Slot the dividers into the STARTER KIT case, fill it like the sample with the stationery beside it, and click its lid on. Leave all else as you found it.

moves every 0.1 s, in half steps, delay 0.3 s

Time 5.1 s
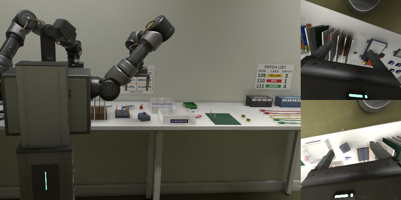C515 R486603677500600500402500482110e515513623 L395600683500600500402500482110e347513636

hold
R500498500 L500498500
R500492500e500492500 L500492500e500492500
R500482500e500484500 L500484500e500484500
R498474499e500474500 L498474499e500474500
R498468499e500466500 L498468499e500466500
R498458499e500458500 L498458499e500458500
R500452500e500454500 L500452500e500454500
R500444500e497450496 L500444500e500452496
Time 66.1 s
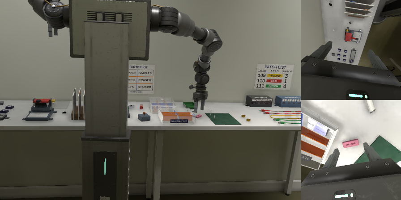C515 R587647727500600500562500579075e587530686 L358534713500600500506500400110e322453664

R500508500
hold
R500500500500498500496
hold
hold
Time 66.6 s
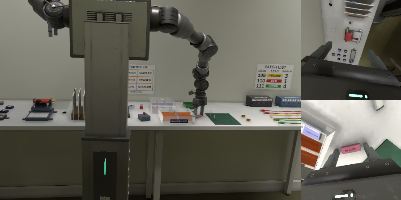C515 R586655727500600500562500579075e583537687 L358534713500600500506500400110e322453664

R500498500500500500496
hold
R500498500500500500496
R500500500
R500500500500500500496
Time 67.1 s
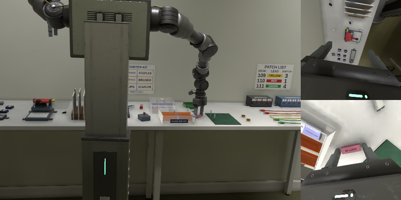C515 R586655727500600500561500579068e583537687 L358534713500600500506500400110e322453664

hold
R500500500500500500496
hold
R500500500500500500496
hold
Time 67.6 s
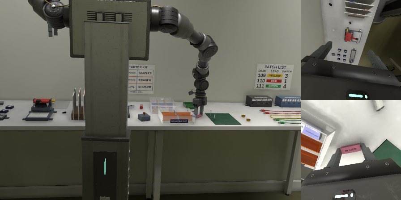C515 R586655727500600500561500579057e583537687 L358534713500600500506500400110e323453664

R500500500500500500496
hold
R500500500500500500506
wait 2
R500488500
R500472500
R500446500
R497424496500502500500
R489406492500510500500
R476402482500522500500
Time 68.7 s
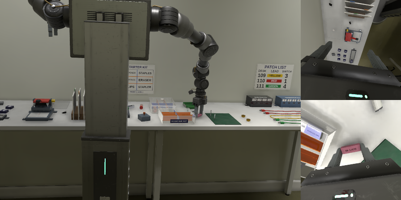C515 R586653727500600500561500579056e584535687 L358534713500600500506500400110e323453664

R450422466500542500500
R429454450497562501500
R413488439497574501500e510502485
R411510438500576500500e502514492
R420524445500568500500
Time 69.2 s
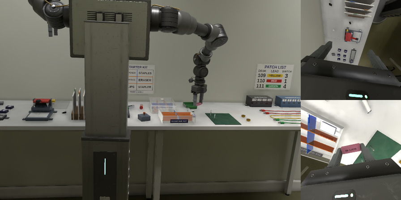C515 R582633724500600501572499570056e595520681 L358534713500600500506500400110e323453664

R437532457499554502500
R465532476499532502500
R488530489
R499518497
R500508500
